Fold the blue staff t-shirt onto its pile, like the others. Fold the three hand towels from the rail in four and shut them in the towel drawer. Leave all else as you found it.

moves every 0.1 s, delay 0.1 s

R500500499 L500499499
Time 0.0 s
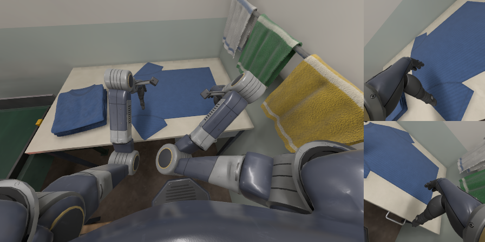C558 R540611340500600500488500599096t515488623i521606624m504606625r487607622l472604602e497601274 L454617357500600500513500401096t515512623i521394624m504394625r487393622l472396602e448622278 E493558

E509499
E532495
R501499499 E564490
E597485
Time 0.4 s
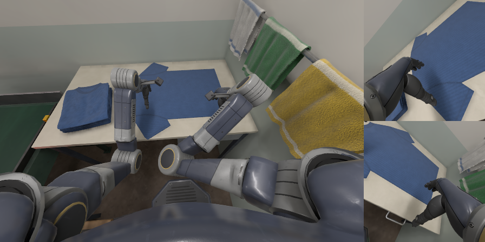C557 R552612335500600500499500600096t515488623i521606624m504606625r487607622l472604602e502602274 L469618361500600500501500400096t515512623i521394624m504394625r487393622l472396602e454622284 E500557

E622482
E637480
E639479
E628481
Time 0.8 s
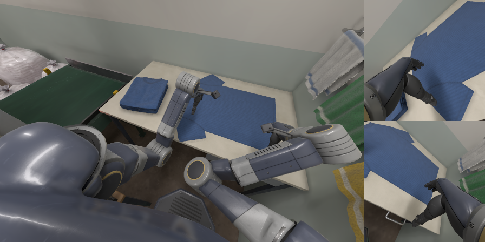C552 R599613292500600500553500585096t515488623i521606624m504606625r487607622l472604602e525603267 L543619358500600500447500415096t515512623i521394624m504394625r487393622l472396602e489624301 E532552

E605484
E571490
hold
hold
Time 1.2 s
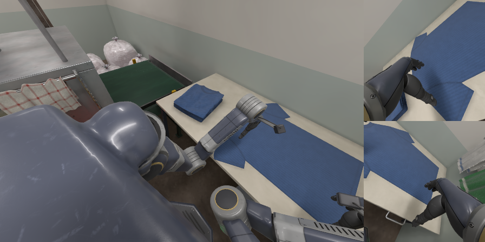C549 R615614252500600500580500560096t515488623i521606624m504606625r487607622l472604602e537604256 L587620335500600500420500440096t515512623i521394624m504394625r487393622l472396602e516625301 E553549

hold
hold
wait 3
E495498
E479495
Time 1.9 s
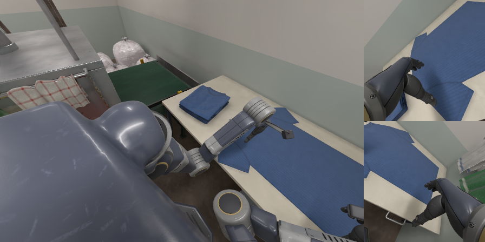C549 R615614251500600500581500559096t515488623i521606624m504606625r487607622l472604602e537604256 L588620333500600500419500441096t515512623i521394624m504394625r487393622l472396602e516625300 E554549

E454490
E426485
E399480
E375475
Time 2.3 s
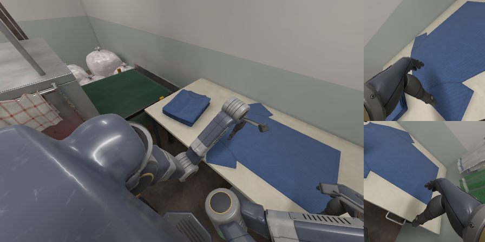C545 R605615280500600500562500579096t515488623i521606624m504606625r487607622l472604602e529605264 L557621352500600500438500421096t515512623i521394624m504394625r487393622l472396602e497626301 E538545

E355470
E342467
E334466
E333466
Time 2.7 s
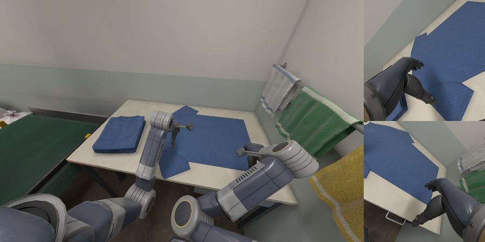C537 R553618331500600500500500600096t515488623i521606624m504606625r487607622l472604602e503608271 L470624358500600500500500400096t515512623i521394624m504394625r487393622l472396602e454629280 E500538

E338467
E349469
E366472
E388477
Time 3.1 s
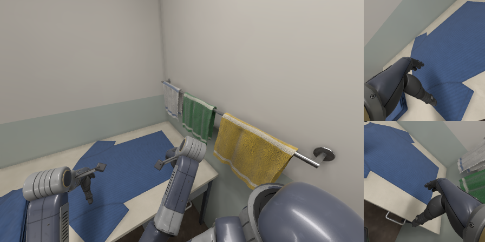C529 R477621338500600500437500577096t515488623i521606624m504606625r487607622l472604602e476611260 L396627306500600500564500423096t515512623i521394624m504394625r487393622l472396602e433632237 E461529

E415483
E444489
hold
hold
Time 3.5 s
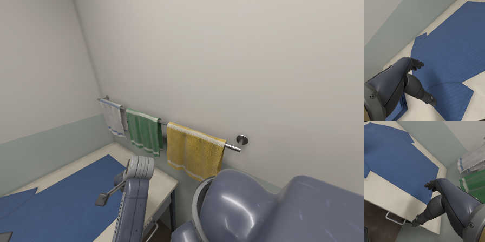C526 R445623325500600500416500555096t515488623i521606624m504606625r487607622l472604602e468613250 L377629270500600500584500445096t515512623i521394624m504394625r487393622l472396602e433633215 E443526

hold
hold
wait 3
E508504
E529514
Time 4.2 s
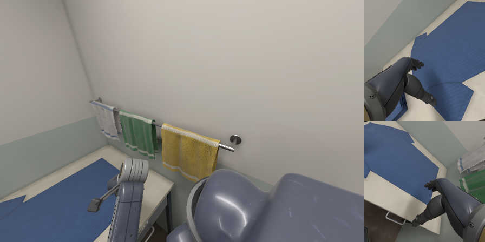C526 R444623324500600500416500553096t515488623i521606624m504606625r487607622l472604602e467613250 L377629268500600500585500447096t515512623i521394624m504394625r487393622l472396602e434633214 E443526

E561530
E594546
E620560
E634567
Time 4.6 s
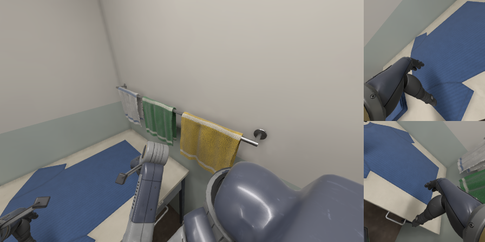C534 R473620338500600500434500575096t515488623i521606624m504606625r487607622l472604602e475610260 L393626303500600500566500425096t515512623i521394624m504394625r487393622l472396602e433630235 E459534

E634567
E620560
E595547
E560530
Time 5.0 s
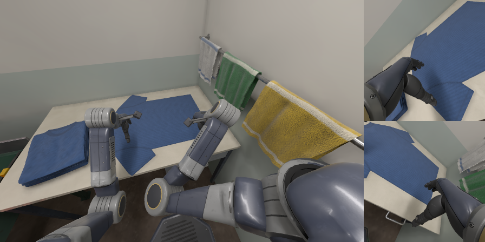C550 R537614339500600500485500599096t515488623i521606624m504606625r487607622l472604602e496604272 L450620353500600500516500401096t515512623i521394624m504394625r487393622l472396602e447624274 E491550

hold
hold
hold
hold
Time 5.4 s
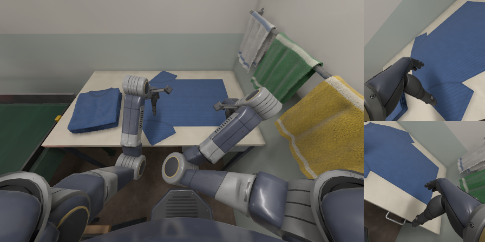C554 R553612334500600500500500600096t515488623i521606624m504606625r487607622l472604602e503602274 L470618361500600500500500400096t515512623i521394624m504394625r487393622l472396602e454623283 E500554

hold
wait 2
B505500500
B515500500
B527500500
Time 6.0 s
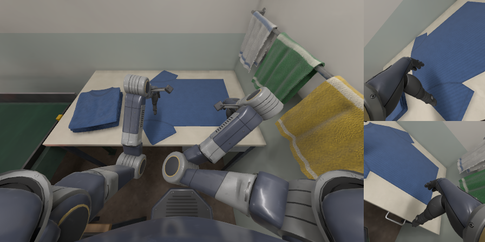C554 R553612335500600500500500600096t515488623i521606624m504606625r487607622l472604602e503603276 L470618362500600500500500400096t515512623i521394624m504394625r487393622l472396602e454623285 E500554

B537500500
B544500500
B548500499
B549500499
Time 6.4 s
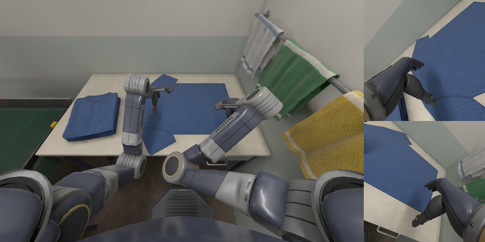C554 R553612334500600500500500600096t515488623i521606624m504606625r487607622l472604602e503602274 L470619361500600500500500400096t515512623i521394624m504394625r487393622l472396602e454623283 E500554

B546500500
B539500500
B530500500
L501498496 B520500500
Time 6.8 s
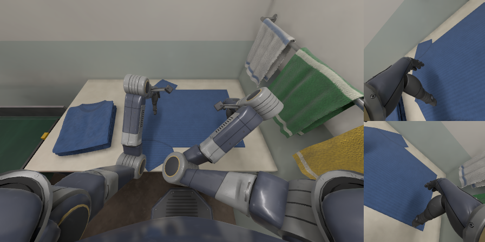C555 R553612333500600499500501600096t515488623i521606624m504606625r487607622l472604602e503602272 L470619360500600499500499400096t515512623i521394624m504394625r487393622l472396602e454623282 E500554

B509500500
hold
hold
R502501499m500499500r500499500 L500500496m500501500r500501500 B501500500
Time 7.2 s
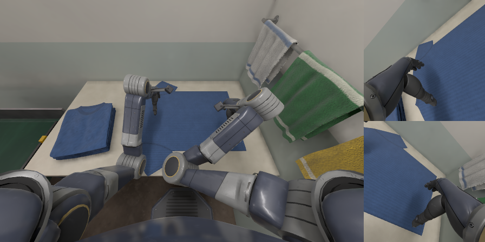C554 R553612334500600500500500600096t515488623i521606624m504606625r487607622l472604602e502603274 L470618360500600500500500400096t515512623i521394624m504394625r487393622l472396602e454623283 E500554

R504504501t500503501i500497501m500497500r500497500l500498501 L498503495t500498501i500502501m500503500r500503500l500502501
R507507501500501500500t500507502m500498500 L497505490500501500500t500494502i500503501m500502500
R510509499500502500500t500502501m500497500r500497500 L496506481t500497501m500503500r500503500
R514512495500503499500t500502501i500497501m500499500r500496500l500497502 L494508471500501500500t500495501i500504501r500504500l500503502
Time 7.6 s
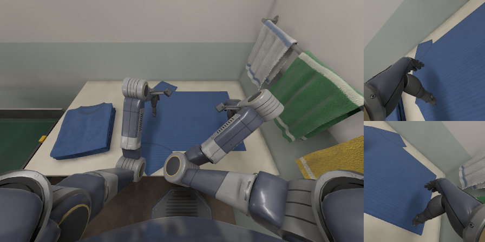C554 R555615333500600499501501600096t515492624i521603625m504604625r488603622l472602603e504604273 L469620355500600500499500400096t515508624i521397625m504396625r488397622l472398603e454625278 E500554

R517515494500503499500t500509502i500494502m500497501r500494500l500495503 L493510467500502500500t500487502i500508502m500504500r500506500l500505503
R518516495500503499500t500503500i500497500m500497500r500497500l500501500 L493511466500502500500t500496500i500505500m500505500r500505500l500503501
R517517496501504499500t500506500i500494500m500491500r500495500l500497502 L494513467500502500500t500499499m500505500r500505500l500503502
R516518497501504499500t500499500i500498500m500501500r500498500l500498501 L494514468500502500500t500501499i500501499m500505500r500505500l500504502
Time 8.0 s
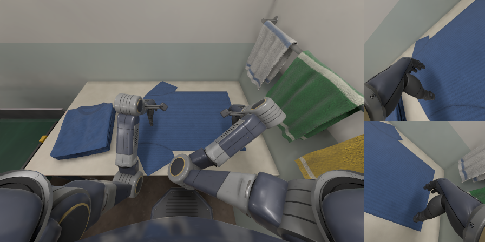C554 R563622332502600500507500600085t515498625i521597626m504599625r488598622l472599605e507609273 L466626341500600501496501400083t515501625i521404626m504402625r488403622l472403606e452631264 E500554

R516518496500503499500t500509501i500497500m500498500r500497500l500496502e505507496 L494514468500502500500t500498499i500503499m500505500r500505500l500505502
R516518495500503499500t500504499i500496499m500493500r500495500l501496502e504506496 L495514467499502500500t500496500i500504500m500505500r500505500l501503501
R515518495500503499500t500506499i500492499m500489500r500491500l501490503 L497515467499502501500t500496500i500507500m500508500r500505500l501503501
R514518495500503499500t500504498i500491499m500489499r500495500l500491502 L498515468500502501500t500495500m500505500r500505500l500505501
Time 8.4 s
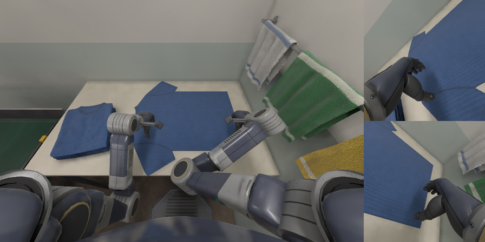C554 R570631331503600500511500599072t515504625i521590626m504591626r488591622l473592608e510612270 L463632327500600500493500400074t515498624i521409625m504409625r488410622l473408608e451634246 E500554

R514518495500503499500t500501500i500499500m500499500r500495500l500496501 L498515469500502500500i500505500m500505500r500505500l500507501
R514519495t500513499i500493500m500496499r500494500l500497500 L498516469500502500500t500496500i500505500m500505500r500505500
R513519495500501500500t500504500i500495500m500495500r500495500l500496500 L499517468500503500500t500495500i500505500m500505500r500505500l500504500
R513519495t500503500m500495500r500495500l500496500 L499518469500503500500i500505500m500505500r500504500
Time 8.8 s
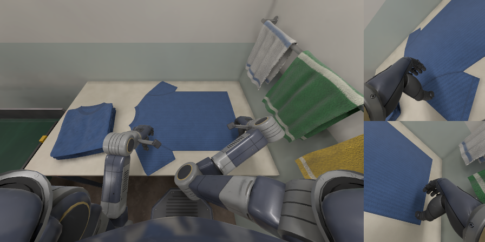C554 R576639329503600499514500599055t515513624i521582625m504585625r488584622l473585609e512616268 L463639313500600501490501401062t515493624i521416625m504416625r488416621l473415609e450632224 E500554

R513520495501501500500t500502500i500496500m500495500r500495500l500496500 L499519470500503500500t500496500i500505500m500505500r500505500l500504500
R513520495501502500500t500499500i500499500m500499500e503504496 L500520470500503500500t500495500i500504500m500504500
R512520494t500507499i500496500m500498500r500497500l500497500 L500520471500503500500i500504500m500504500r500503500l500503500
R509517495t500502500m500497500 L500517475500502500500t500496500
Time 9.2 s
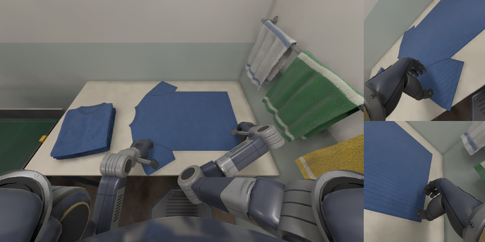C554 R582648327503600500516500599051t515514624i521579625m504581625r488579622l472580609e515618266 L462648301500600501485501401051t515487624i521421625m504421625r488421622l473420609e449622202 E500554

R507513496t500506500i500496500m500498500r500498500 L500513480500502500500t500496500i500502500r500502500
R504509498500501500500t501514498i500492499m500495499r500499500 L500509487t500488498i500507499m500503499r500501500
R503505498t500502500i500498500m500499500 L500506492t500498500i500502500m500501500
Rt500496500i500502500m500499500 Li500499500
